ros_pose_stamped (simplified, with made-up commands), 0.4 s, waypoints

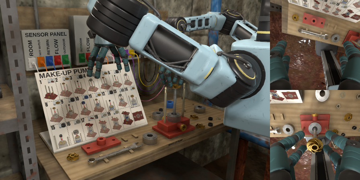R 395 -61 223, 0 1 -100, -25 -97 0, 41, tips 18 -28 131, 19 29 131, -19 26 133, -19 -28 134. L 454 233 307, 0 0 -100, 0 -100 0, 112, tips 19 66 131, 19 -66 131, -19 -66 131, -19 66 131. Base. Camera -110 757 464, 63 -73 -28, -76 -65 0
right_pose: {position: {x: 0.3945, y: -0.0615, z: 0.2231}, orientation: {x: -0.992, y: 0.124, z: 0.001, w: 0.003}}
right_gripper: {position: 0.0411}
right_thumb: {thumb_x: 0.0185, thumb_y: -0.0285, thumb_z: 0.1307}
right_index: {index_x: 0.0186, index_y: 0.0289, index_z: 0.1311}
right_middle: {middle_x: -0.0186, middle_y: 0.0263, middle_z: 0.1334}
right_ring: {ring_x: -0.0186, ring_y: -0.0277, ring_z: 0.1337}
left_pose: {position: {x: 0.4541, y: 0.2330, z: 0.3074}, orientation: {x: 1.000, y: 0.000, z: -0.001, w: 0.000}}
left_gripper: {position: 0.1117}
left_thumb: {thumb_x: 0.0186, thumb_y: 0.0661, thumb_z: 0.1310}
left_index: {index_x: 0.0186, index_y: -0.0661, index_z: 0.1310}
left_middle: {middle_x: -0.0186, middle_y: -0.0661, middle_z: 0.1310}
left_ring: {ring_x: -0.0186, ring_y: 0.0661, ring_z: 0.1310}
base: {forward: 0.0000, left: 0.0000, turn_left: 0.000}

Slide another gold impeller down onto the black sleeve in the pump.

right_pose: {position: {x: 0.3943, y: -0.0603, z: 0.2284}, orientation: {x: -0.992, y: 0.124, z: 0.001, w: 0.003}}
right_gripper: {position: 0.0405}
right_thumb: {thumb_x: 0.0185, thumb_y: -0.0286, thumb_z: 0.1306}
right_index: {index_x: 0.0186, index_y: 0.0288, index_z: 0.1311}
right_middle: {middle_x: -0.0186, middle_y: 0.0299, middle_z: 0.1312}
right_ring: {ring_x: -0.0186, ring_y: -0.0300, ring_z: 0.1316}
left_pose: {position: {x: 0.4541, y: 0.2332, z: 0.3074}, orientation: {x: 1.000, y: 0.000, z: -0.001, w: 0.000}}
base: {forward: -0.0001, left: 0.0000, turn_left: 0.000}
